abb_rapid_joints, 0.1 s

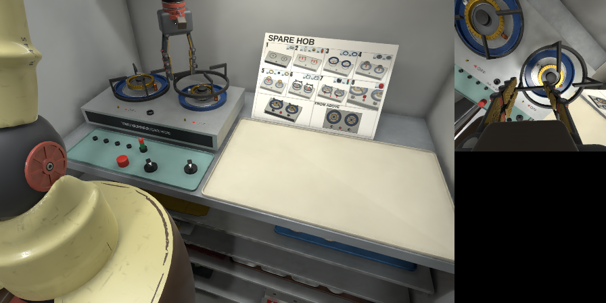R joints -3 22 28 78 1 53 -34, 666 41 1005, -1 1 -100, 60 -80 -2, 62. Torso joints 250. Base. Camera -120 -295 1381, 73 17 -66, 22 -98 -1
MoveAbsJ [-3.2,21.5,27.6,78.3,1.1,52.5,-34.0], vmax, fine, tool0;
g_MoveTo 62.5;
Set_torso [250.5];
Set_base [0.0,0.0,0.0];

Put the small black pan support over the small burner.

MoveAbsJ [-3.3,22.1,28.3,78.4,0.5,51.0,-33.5], vmax, fine, tool0;
g_MoveTo 50.8;
